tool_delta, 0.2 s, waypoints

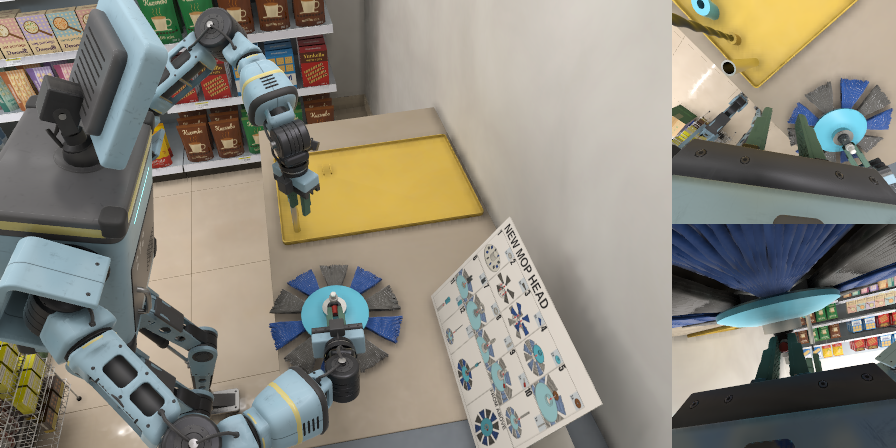R -55 1005 665, -9 32 94, -100 0 -9, 13. L -136 887 902, 0 100 0, 73 0 -69, 34. Base. Camera 1073, -4 73 69, 100 5 0

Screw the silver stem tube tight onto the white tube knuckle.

R501500500500500500495 L527445504501499476500 B500500500
